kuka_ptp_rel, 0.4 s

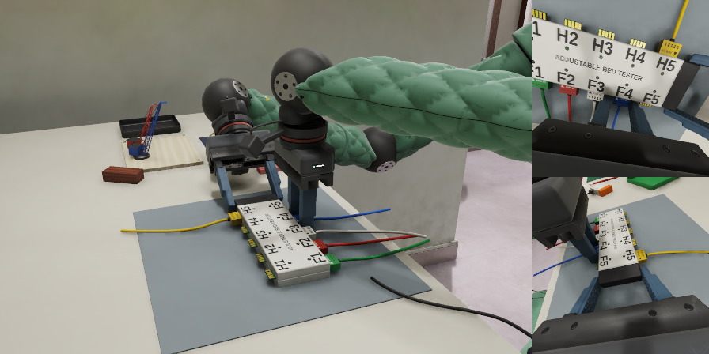R joints 41 33 -17 87 -91 87 -54, 887 -283 18, 16 80 -58, 98 -20 0, 70. L joints 85 5 -86 72 -97 91 56, 856 -192 14, 1 0 -100, -18 -98 0, 30. Torso joints 515. Camera 1218 360 362, -44 -81 -39, -87 49 -2

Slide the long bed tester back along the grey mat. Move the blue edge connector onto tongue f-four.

R: PTP_REL {A1 -0.03, A2 0.03, A3 0.03, A4 0.06, A5 0.01, A6 -0.01, A7 0.02}
R: GRIP(59.6)
L: PTP_REL {A1 1.42, A2 -0.11, A3 0.80, A4 0.03, A5 1.07, A6 1.39, A7 -0.90}
